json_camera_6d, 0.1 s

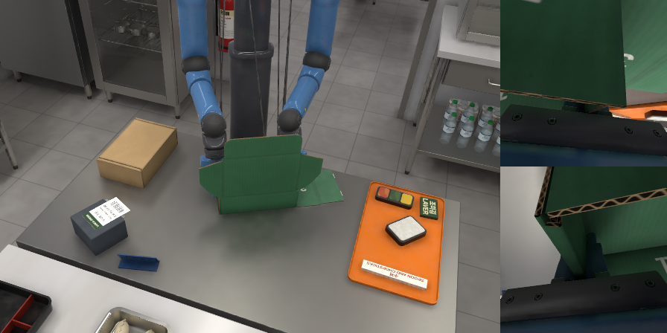R -104 84 1546, 3 94 33, 99 -8 14, 13. L 140 73 1574, 6 99 13, 99 -8 13, 6. Base. Camera 1111, 3 -75 -66
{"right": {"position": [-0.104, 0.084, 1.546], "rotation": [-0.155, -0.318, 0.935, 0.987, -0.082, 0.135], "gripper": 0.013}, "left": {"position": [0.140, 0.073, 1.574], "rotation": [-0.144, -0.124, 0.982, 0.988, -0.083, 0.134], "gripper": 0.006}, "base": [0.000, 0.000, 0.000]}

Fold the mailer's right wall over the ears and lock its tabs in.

{"right": {"position": [-0.102, 0.089, 1.547], "rotation": [-0.151, -0.231, 0.961, 0.987, -0.083, 0.135], "gripper": 0.010}, "left": {"position": [0.141, 0.074, 1.575], "rotation": [-0.144, -0.124, 0.982, 0.988, -0.082, 0.134], "gripper": 0.000}, "base": [0.000, 0.000, 0.000]}
